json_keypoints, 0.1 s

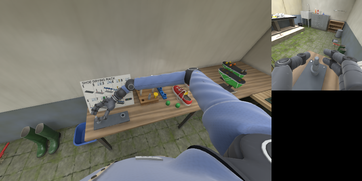R 500 225 128, -40 81 -43, 89 46 4, 39, tips 0 -32 176, 15 30 178, -15 30 178. Base. Head -10 47. Camera 135 -18 763, 66 -11 -74, -17 -99 0
{"arm": {"points": [547.9, 127.4, 178.9, 473.6, 211.0, 126.4, 526.3, 238.3, 128.8], "thumb": [0.0, -31.6, 176.5], "index": [15.2, 30.2, 177.6], "middle": [-15.2, 30.5, 177.6]}, "base": [0.0, 0.0, 0.000], "head": [-0.169, 0.827]}

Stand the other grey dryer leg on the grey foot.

{"arm": {"points": [551.5, 117.5, 224.3, 481.0, 199.5, 166.1, 527.1, 224.0, 168.3], "thumb": [0.0, -29.6, 176.5], "index": [15.2, 28.2, 177.6], "middle": [-15.2, 28.4, 177.6]}}
